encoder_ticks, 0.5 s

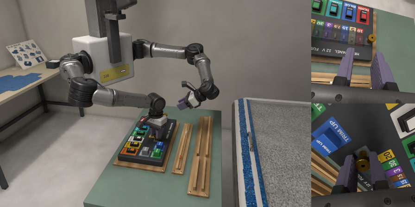R joints 91 26 -110 100 -93 70 156, 504 -84 70, 0 0 -100, -99 -13 0, 22. L joints 92 24 -111 72 -32 95 -110, 502 107 160, -75 -31 -59, -46 88 11, 30. Torso joints 361. Base. Camera 1185 -758 705, -64 63 -44, 71 70 -2
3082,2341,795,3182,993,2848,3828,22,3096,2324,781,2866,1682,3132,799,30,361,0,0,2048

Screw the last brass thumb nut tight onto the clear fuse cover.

3082,2341,795,3182,993,2848,3825,37,3096,2324,781,2866,1682,3132,799,30,361,0,0,2048
